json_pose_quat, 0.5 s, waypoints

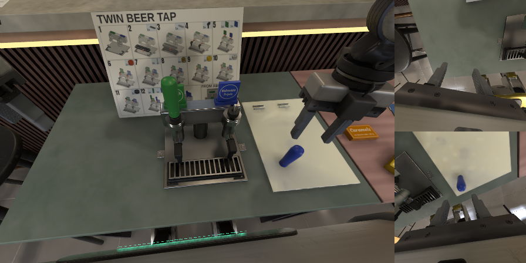R 271 -267 152, -16 5 -99, -27 -96 0, 53. L 321 273 210, 0 0 -100, -35 -94 0, 59. Base. Head -6 55. Camera 111 -8 428, 57 -6 -82, -10 -99 0
{"right": {"position": [0.271, -0.267, 0.152], "rotation": [0.013, -0.987, 0.135, 0.085], "gripper": 0.053}, "left": {"position": [0.321, 0.273, 0.210], "rotation": [0.001, 0.985, -0.175, -0.001], "gripper": 0.059}, "base": [0.000, 0.000, 0.000], "head": [-0.105, 0.961]}

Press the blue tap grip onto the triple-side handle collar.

{"right": {"position": [0.269, -0.274, 0.114], "rotation": [0.011, -0.987, 0.135, 0.085]}, "left": {"position": [0.321, 0.274, 0.210]}, "head": [-0.108, 0.960]}
